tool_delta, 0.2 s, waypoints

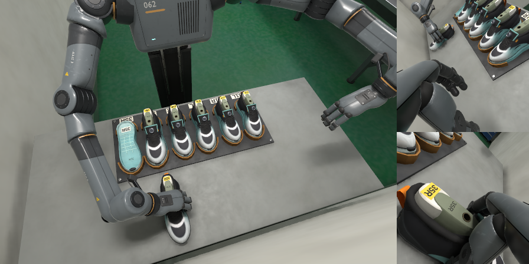R -78 756 126, 2 100 -7, 96 0 28, 60, tips 17 2 124, 26 77 125, 6 79 125, -16 81 121. L 476 561 379, 12 99 5, 93 -13 34, 59, tips 17 -8 124, 27 -84 125, 6 -84 125, -16 -85 121. Base. Camera 796, 1 87 49, 100 -1 0

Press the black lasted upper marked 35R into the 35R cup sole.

R500499500500500500482t502544492i499485496m500495498r500494499 L500499499t500500500i500500500m500500500r500500500 B500500500
